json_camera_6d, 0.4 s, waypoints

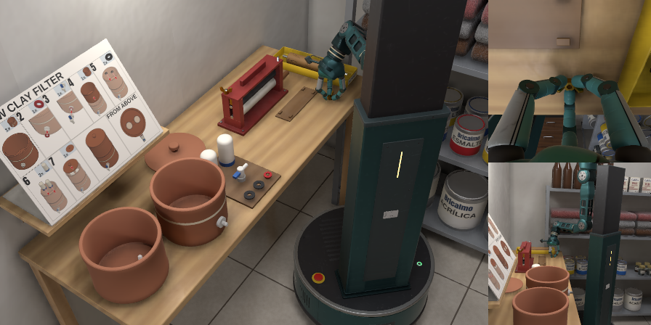R 306 -241 2032, 5 73 69, 90 -33 28, 11, tips 0 -13 152, 11 6 152, -14 8 152. Base. Camera 2021, -6 -73 -68
{"arm": {"position": [0.306, -0.241, 2.032], "rotation": [-0.435, -0.601, 0.671, 0.899, -0.335, 0.283], "gripper": 0.011, "thumb": [0.000, -0.013, 0.152], "index": [0.011, 0.006, 0.152], "middle": [-0.014, 0.008, 0.152]}, "base": [0.000, 0.000, 0.000]}

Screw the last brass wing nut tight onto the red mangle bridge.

{"arm": {"position": [0.304, -0.263, 2.011], "rotation": [-0.434, -0.601, 0.671, 0.899, -0.336, 0.281], "gripper": 0.000, "thumb": [0.000, -0.005, 0.149], "index": [-0.001, 0.000, 0.146], "middle": [-0.002, 0.001, 0.146]}, "base": [0.000, 0.000, 0.000]}
